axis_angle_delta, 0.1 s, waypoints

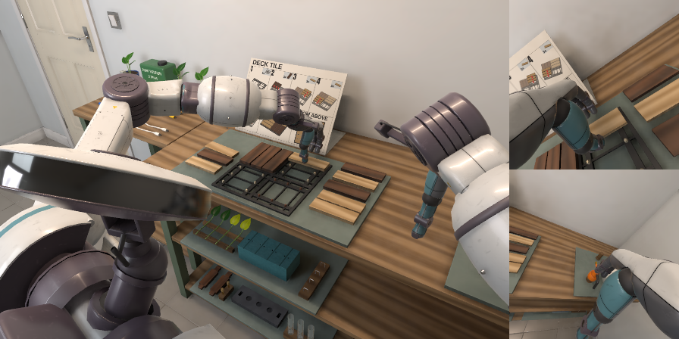R 644 -264 277, 0 0 -100, 97 -26 0, 119, tips 21 -14 152, 30 130 154, 6 130 155. L 923 250 65, 2 1 -100, -99 -14 -2, 50, tips 22 -23 154, 30 -93 155, 6 -94 154. Base. Camera 56 -382 753, 56 59 -57, 70 -72 -6

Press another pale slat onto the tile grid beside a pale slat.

right position: 0.0 0.0 0.0; rotation: 0.06 0.17 0.98 0.6; thumb: 0.0 0.0 0.0; index: 0.0 0.0 0.0; middle: 0.0 0.0 0.0
left position: -1.2 -2.6 0.7; rotation: -0.06 0.49 0.87 0.8; gripper: 5.1; thumb: 0.0 0.0 0.0; index: 0.0 0.0 0.0; middle: 0.0 0.0 0.0
base: 0.0 0.0 0.0
